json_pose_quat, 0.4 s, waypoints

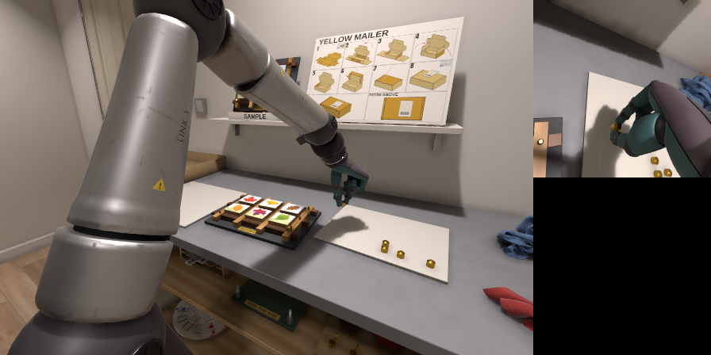R 646 30 894, 0 0 -100, 94 -35 0, 3, tips 15 33 124, 16 58 126, 7 44 65, -10 42 58, -21 40 52. Base. Camera 46 -220 1153, 71 64 -30, 67 -75 -1
{"arm": {"position": [0.646, 0.030, 0.894], "rotation": [0.002, 0.822, 0.570, 0.000], "gripper": 0.003, "thumb": [0.015, 0.033, 0.124], "index": [0.016, 0.058, 0.126], "middle": [0.007, 0.044, 0.065], "ring": [-0.010, 0.042, 0.058], "little": [-0.021, 0.040, 0.052]}, "base": [0.000, 0.000, 0.000]}

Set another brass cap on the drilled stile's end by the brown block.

{"arm": {"position": [0.634, 0.080, 0.900], "rotation": [0.002, 0.724, 0.690, 0.000], "gripper": 0.000, "thumb": [0.017, 0.046, 0.121], "index": [0.018, 0.046, 0.122], "middle": [0.007, 0.045, 0.063], "ring": [-0.010, 0.042, 0.057], "little": [-0.021, 0.041, 0.052]}}
